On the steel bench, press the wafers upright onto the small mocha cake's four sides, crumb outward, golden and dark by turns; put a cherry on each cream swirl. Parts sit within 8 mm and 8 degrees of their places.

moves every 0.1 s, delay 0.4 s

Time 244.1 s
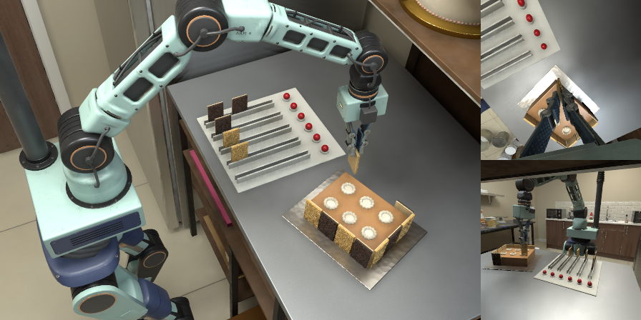C551 R577750459507600497596494528007e489653452

R514522480498491501500
R507512490499495500500
R502504496
hold
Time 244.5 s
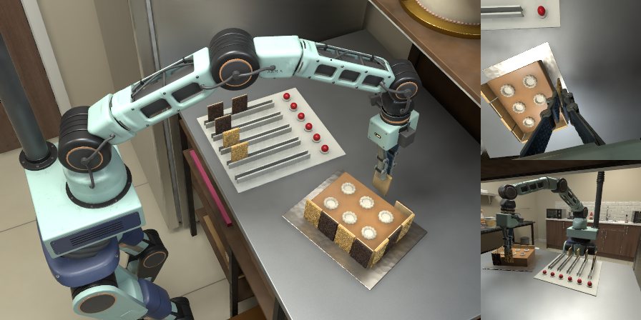C551 R592758450507600495581497559007e503671445

hold
hold
R497501497499500501500
R494503494498500502500
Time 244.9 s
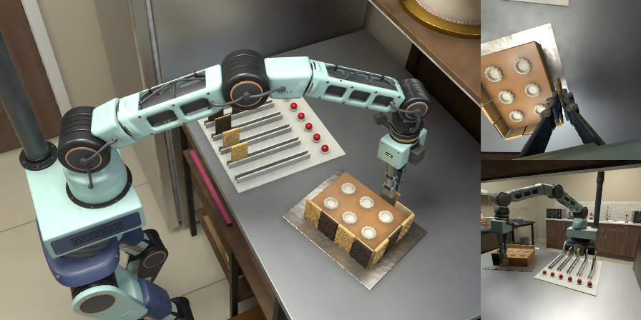C551 R597766443506600494573500568007e507678443

R493503493499500502500
R493502495
hold
R498500499
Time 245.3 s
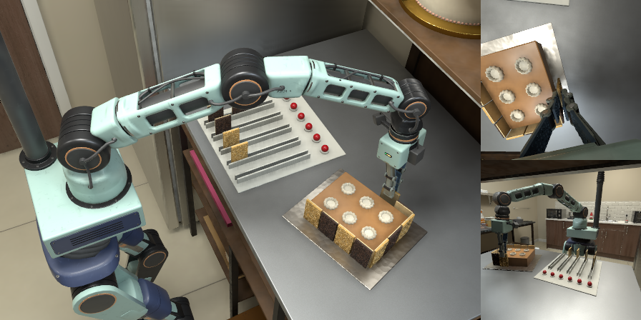C551 R597766442506600493573500568007e507678443

hold
hold
R499500500
R500500500500500501510
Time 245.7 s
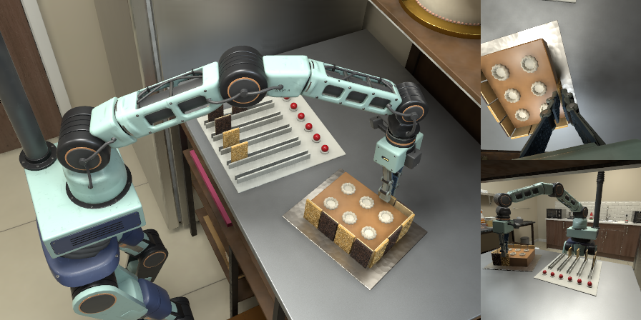C551 R594767440504600493573502568007e506676442

hold
hold
hold
hold
R501495501
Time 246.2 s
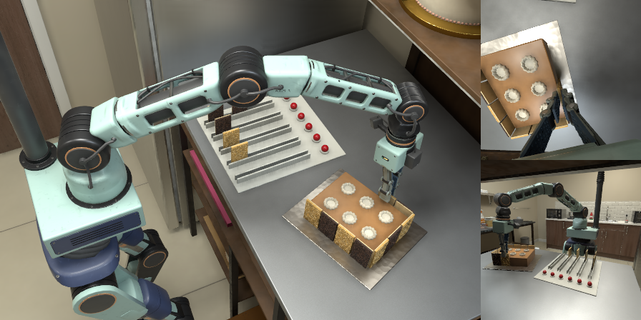C551 R594767440504600493573502568010e506676442

R501490501
R501485501
R498484502500501500505
R489486511500505500500e490483511
R477488522500511500500
